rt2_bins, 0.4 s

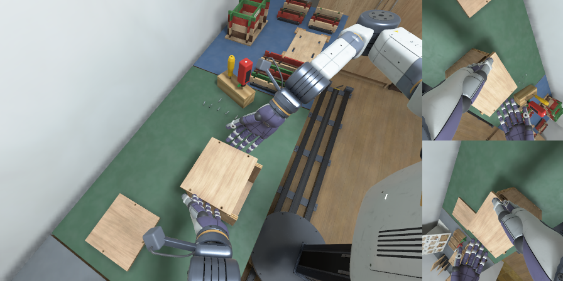R 448 -49 307, 21 96 -18, 36 -25 -90, 31, tips 55 104 74, 27 143 97, 5 156 99, -18 147 93, -40 123 85. L 450 61 308, 19 -96 -18, -36 -24 90, 29, tips 55 -104 75, 26 -141 101, 5 -154 102, -18 -145 97, -40 -123 85. Base. Camera 376 175 773, 26 -40 -88, -87 -49 -3

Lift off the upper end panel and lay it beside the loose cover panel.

0 199 148 128 128 128 128 215 128 128 128 128 128 128 128 126 131 128 127 130 128 128 128 199 148 128 128 128 128 187 128 128 128 129 128 128 128 128 128 129 129 128 128 128 128 128 128 128
